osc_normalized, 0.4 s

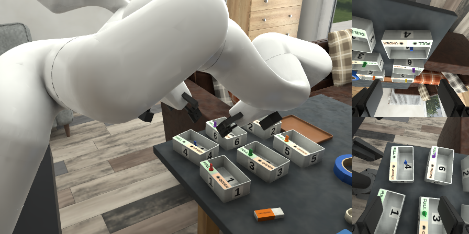R 625 5 137, -18 61 -77, 96 29 0, 89. L 529 111 149, 48 14 -87, -29 96 -1, 89. Camera 228 -577 524, 33 82 -47, 92 -39 -2

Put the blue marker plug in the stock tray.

[0.000, 0.001, 0.000, 0.000, 0.000, 0.000, -1.00, -0.026, -0.007, 0.069, 0.000, 0.000, 0.000, -1.00]
